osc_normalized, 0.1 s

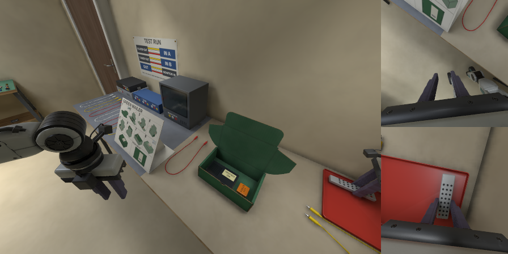R 279 -767 27, 2 -3 -100, 67 -75 4, 37. L 376 184 162, 0 0 -100, -13 -99 0, 40. Base. Camera 155 -16 574, 77 -14 -62, -18 -98 0

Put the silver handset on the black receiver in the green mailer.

[-0.009, 0.088, 0.082, 0.000, 0.000, 0.000, 0.98, 0.000, 0.000, 0.000, 0.000, 0.000, 0.000, 0.37, 0.000, 0.000, 0.000]
